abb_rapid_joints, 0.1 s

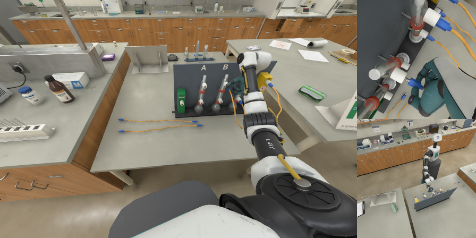R joints 50 40 65 38 -106 96, 549 -516 261, 39 62 -68, -14 -69 -71, 2, tips 19 34 105, 18 58 109, 7 45 63, -10 43 56, -22 42 51. Torso joints 371. Base. Head -19 49. Camera 77 -32 708, 60 -22 -77, -33 -94 0
MoveAbsJ [50.1,40.3,64.8,37.6,-106.4,96.2], vmax, fine, tool0;
g_MoveTo 2.4;
Set_thumb [19.2,33.9,105.5];
Set_index [18.2,57.7,108.7];
Set_middle [6.8,44.9,62.8];
Set_ring [-10.4,43.3,55.7];
Set_little [-21.9,41.8,50.8];
Set_torso [370.8];
Set_base [0.0,0.0,0.0];
Set_head [-19.3,48.6];

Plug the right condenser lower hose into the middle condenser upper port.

MoveAbsJ [52.0,39.3,62.2,35.7,-105.9,95.0], vmax, fine, tool0;
g_MoveTo 0.0;
Set_thumb [19.5,40.9,102.4];
Set_index [20.4,46.7,101.8];
Set_middle [6.8,45.0,62.9];
Set_ring [-10.7,43.7,55.4];
Set_little [-21.5,41.8,50.9];
Set_base [0.0,0.1,0.0];
